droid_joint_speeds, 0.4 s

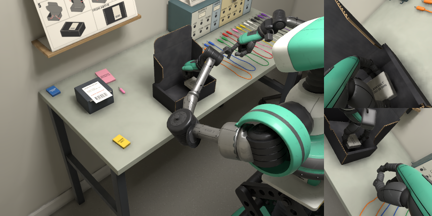R joints 37 77 -19 126 77 -70 16, 460 -264 981, 0 -1 -100, 91 42 -1, 0, tips 33 78 94, 29 109 121, 5 40 64, -10 37 59, -22 37 54. L joints 72 10 -68 88 30 -87 61, 561 -68 903, 0 0 -100, -100 9 0, 51, tips 16 -13 124, 24 -79 125, 7 -79 125, -10 -43 56, -22 -42 51. Torso joints 230. Base. Camera -211 848 1862, 53 -50 -68, -69 -73 0

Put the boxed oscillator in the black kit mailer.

[0.00, 0.00, 0.00, 0.00, 0.00, 0.00, 0.00, 1.00, 0.000, 0.000, 0.000, 0.000, 0.000, 0.000, 0.000, 0.000, 0.000, 0.000, 0.000, 0.000, 0.000, 0.000, 0.000, -0.10, 0.01, -0.06, -0.04, -0.09, 0.11, 0.03, 0.62, 0.000, 0.000, 0.000, 0.000, 0.000, 0.000, 0.000, 0.000, 0.000, 0.000, 0.000, 0.000, 0.000, 0.000, 0.000, 0.000, 0.000, 0.000, 0.000]
